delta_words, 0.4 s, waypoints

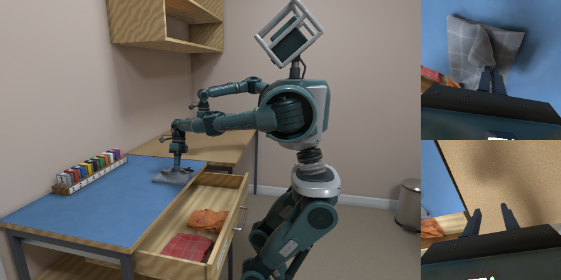R -45 356 1480, -1 100 0, 29 0 96, 43. L -174 471 1178, -9 95 -28, 27 30 92, 6. Base. Camera 1303, -1 27 96, 100 2 0

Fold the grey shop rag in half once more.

R right 0 tipaway 0 L down 2 away 5 tipaway 2 tipright 1 open 11 B500500500
